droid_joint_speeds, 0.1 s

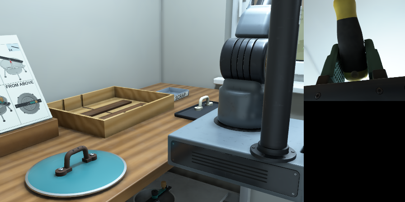R joints 90 38 113 78 84 29, 244 -389 173, 97 14 -20, -14 99 0, 32. Torso joints 519. Base. Camera -207 797 368, 56 -79 -25, -81 -58 -1

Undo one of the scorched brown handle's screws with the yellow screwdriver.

[-0.19, -0.49, 0.10, -0.54, -0.88, 0.58, 0.71, 0.000, 0.000, 0.000, 0.00]
